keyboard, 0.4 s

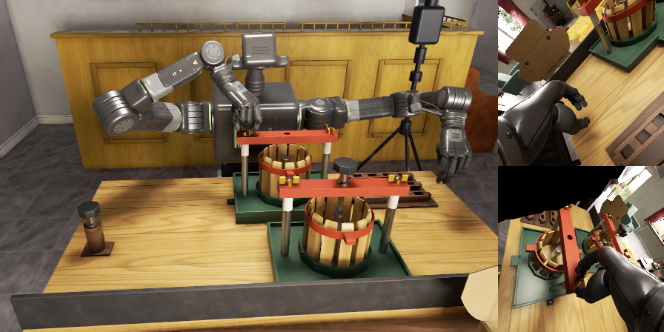R -7 426 1058, 0 100 0, 86 0 -51, 26, tips 6 25 124, 23 65 125, 8 68 126, -10 40 66, -21 39 60. L 548 535 964, 0 100 0, 19 0 98, 19, tips 15 -29 125, 24 -64 126, 7 -64 126, -10 -40 66, -21 -39 60. Base. Camera 674, 0 46 89, 100 0 0

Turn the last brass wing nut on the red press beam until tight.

R> d2 s1 e13 x15 thumb 4 4 0 middle -1 -3 -1
